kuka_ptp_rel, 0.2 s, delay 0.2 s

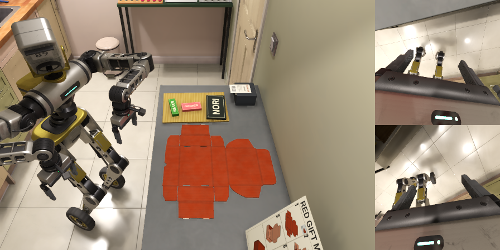R joints -8 108 15 127 -73 84 -141, 316 -337 135, 0 0 -100, 0 -100 0, 110. L joints 100 10 -84 90 100 -98 82, 402 -26 163, 0 0 -100, 0 -100 0, 110. Torso joints 371. Base. Camera 986 -672 1053, -29 64 -71, 91 42 0

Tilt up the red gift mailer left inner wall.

R: PTP_REL {A1 0.72, A2 -0.47, A3 -0.31, A4 0.32, A5 -0.18, A6 0.43, A7 0.16}
L: PTP_REL {A1 0.11, A2 0.05, A3 0.07, A4 0.37, A5 0.05, A6 -0.02, A7 0.33}
SET_base({forward 52.9, left 0.0, turn_left 0.01})
